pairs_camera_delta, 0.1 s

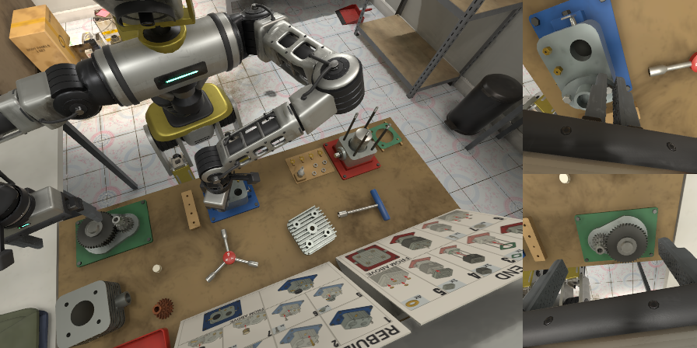R -406 115 517, 1 45 89, -88 42 -21, 110. L -101 74 696, 0 45 89, -17 88 -44, 9. Base. Camera 736, -1 -45 -89

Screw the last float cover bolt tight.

R: position x=+0 y=+0 z=+0 | L: position x=-1 y=+2 z=-1 rotation rx=+0.1 ry=+8.0 rz=+15.6 grip=-3 | base forward=+0 left=+0 turn_left=+0.0
